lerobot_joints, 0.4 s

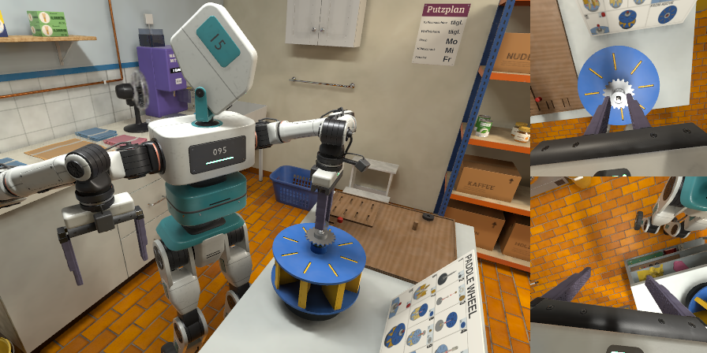R joints 109 84 -84 120 -75 110 -140, 328 -383 260, 0 0 -100, 0 100 0, 128. L joints 109 28 -90 84 106 -100 -96, 491 131 281, 0 0 -100, 44 -90 0, 37. Torso joints 384. Base. Camera 974 -443 768, -72 54 -44, 59 80 3
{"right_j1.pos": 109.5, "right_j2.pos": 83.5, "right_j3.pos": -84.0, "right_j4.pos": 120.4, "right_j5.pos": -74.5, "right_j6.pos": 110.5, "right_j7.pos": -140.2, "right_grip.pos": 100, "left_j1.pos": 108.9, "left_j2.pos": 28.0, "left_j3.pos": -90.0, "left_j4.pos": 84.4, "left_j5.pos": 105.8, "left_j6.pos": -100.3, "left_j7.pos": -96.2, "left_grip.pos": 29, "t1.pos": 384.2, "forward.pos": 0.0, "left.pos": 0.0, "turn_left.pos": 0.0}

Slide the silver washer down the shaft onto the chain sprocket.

{"right_j1.pos": 109.5, "right_j2.pos": 83.5, "right_j3.pos": -84.0, "right_j4.pos": 120.4, "right_j5.pos": -74.6, "right_j6.pos": 110.5, "right_j7.pos": -140.2, "right_grip.pos": 100, "left_j1.pos": 106.7, "left_j2.pos": 28.8, "left_j3.pos": -90.6, "left_j4.pos": 86.5, "left_j5.pos": 104.1, "left_j6.pos": -98.2, "left_j7.pos": -95.4, "left_grip.pos": 22, "t1.pos": 384.2, "forward.pos": 0.1, "left.pos": 0.0, "turn_left.pos": 0.0}
